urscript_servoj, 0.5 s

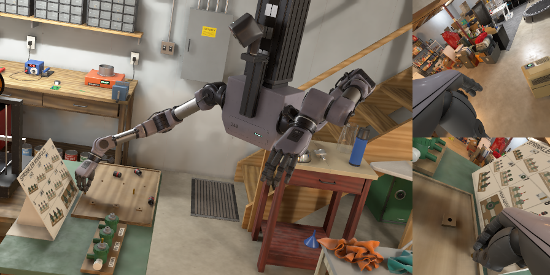R joints 0 49 62 81 -43 -48, 396 -630 42, 0 0 -100, 99 17 0, 0, tips 15 40 124, 21 54 125, 5 55 125, -11 40 62, -27 38 56. L joints -23 143 74 -26 44 166, 592 425 634, 0 0 -100, -100 0 0, 96, tips 15 12 123, 26 -105 124, 5 -106 125, -16 -106 122, -40 -102 103. Torso joints 792. Base. Camera 1662 929 1148, -76 -54 -36, -62 77 16
servoj([-0.0077, 0.8614, 1.0762, 1.4212, -0.7438, -0.8400]) # right
rq_move(255) # right
set_thumb([0.015, 0.040, 0.124]) # right
set_index([0.021, 0.054, 0.125]) # right
set_middle([0.005, 0.055, 0.125]) # right
set_ring([-0.011, 0.040, 0.062]) # right
set_little([-0.027, 0.038, 0.056]) # right
servoj([-0.3976, 2.4945, 1.2839, -0.4478, 0.7723, 2.8948]) # left
rq_move(0) # left
set_thumb([0.015, 0.012, 0.123]) # left
set_index([0.026, -0.105, 0.124]) # left
set_middle([0.005, -0.106, 0.125]) # left
set_ring([-0.016, -0.106, 0.122]) # left
set_little([-0.040, -0.102, 0.103]) # left
set_torso([0.792])
set_base([0.000, 0.000, 0.0000])

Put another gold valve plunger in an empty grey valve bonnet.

servoj([-0.0732, 0.7497, 1.4780, 0.9535, -0.8066, -0.3243]) # right
set_thumb([0.016, 0.046, 0.123]) # right
set_index([0.021, 0.050, 0.124]) # right
set_middle([0.005, 0.051, 0.124]) # right
set_ring([-0.011, 0.041, 0.060]) # right
set_little([-0.027, 0.039, 0.055]) # right
